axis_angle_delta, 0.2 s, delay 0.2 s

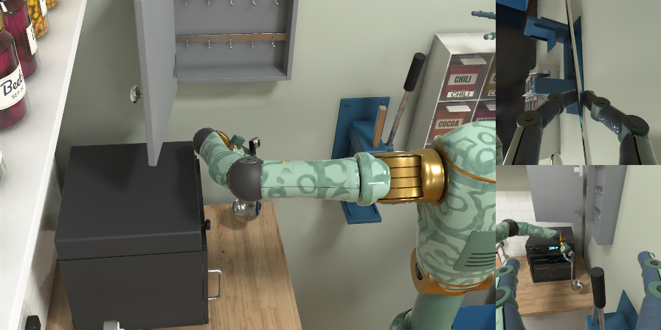R 341 -99 1571, 13 99 -7, 99 -13 8, 83, tips 0 -50 96, 0 49 97. L 373 385 1211, 42 -69 -59, 88 46 9, 0, tips 0 7 96, 0 -3 96. Camera -764 568 2128, 76 -12 -64, -12 -99 4

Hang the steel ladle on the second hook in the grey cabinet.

right position: 0.0 0.0 0.0; rotation: 0.78 -0.49 -0.39 0.1
left position: 1.5 1.0 5.1; rotation: -0.36 -0.22 0.91 30.7; thumb: 0.0 -1.3 -0.7; index: 0.0 1.6 -0.9
